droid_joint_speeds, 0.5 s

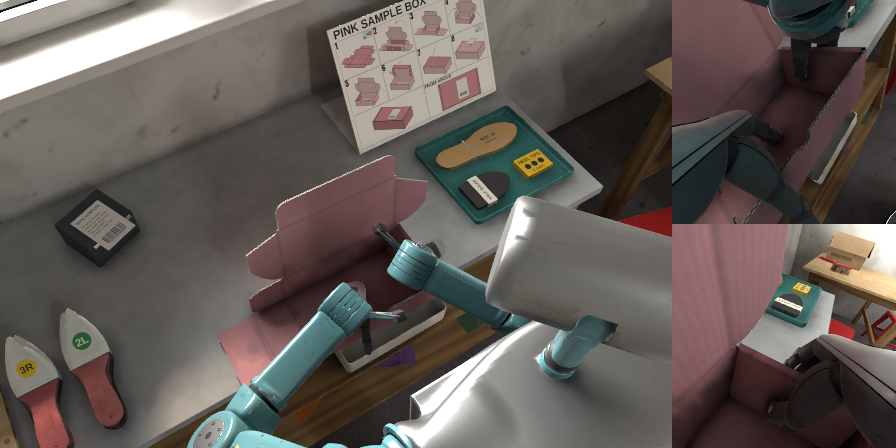R joints 25 1 -38 101 -29 -114 123, 474 -138 813, 41 11 -91, 0 -99 -11, 28, tips 16 27 123, 21 77 125, 4 63 126. L joints 49 28 -70 113 33 -76 56, 403 25 809, -23 -9 -97, -91 38 18, 96, tips 14 17 120, 21 -105 125, 5 -106 124. Torso joints 294. Base. Camera -29 344 1931, 49 -29 -82, -51 -86 0

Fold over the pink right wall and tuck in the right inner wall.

[-0.11, 0.02, 0.28, 0.24, 0.30, 0.11, -0.05, 0.93, 0.002, 0.018, -0.006, 0.000, -0.018, -0.004, 0.000, -0.016, -0.006, 0.00, 0.00, 0.00, 0.00, 0.00, 0.00, 0.00, 0.01, 0.002, 0.001, 0.001, 0.000, 0.000, 0.000, -0.002, 0.000, 0.002, 0.000, 0.000, 0.000, 0.000]
